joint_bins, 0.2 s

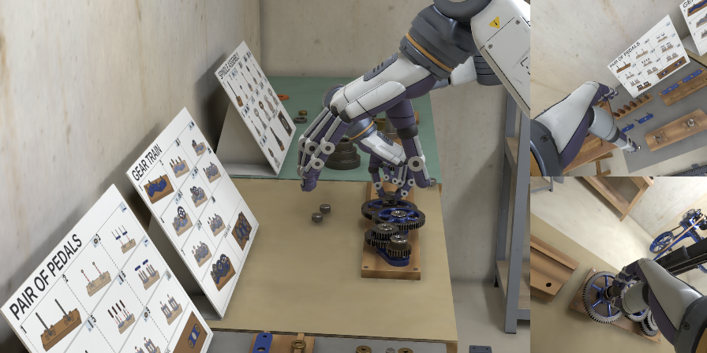R joints 82 69 -98 80 99 -110 -166, 408 -509 86, 0 0 -100, -100 5 0, 18, tips 15 30 124, 23 63 125, 6 63 125, -9 40 63, -21 40 57. L joints 101 75 -57 119 88 -100 42, 440 337 417, 0 0 -100, -100 0 0, 96, tips 15 12 123, 21 -106 124, 4 -106 125, -13 -107 122, -28 -104 102. Torso joints 709. Base. Camera 422 1222 727, 13 -93 -33, -99 -14 -2

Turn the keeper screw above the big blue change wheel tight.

122 131 135 114 153 134 166 8 128 129 128 128 127 128 128 127 128 128 128 127 128 128 128 128 128 128 128 128 128 128 255 128 128 128 128 128 128 128 128 128 128 128 128 128 128 128 128 128 128 128
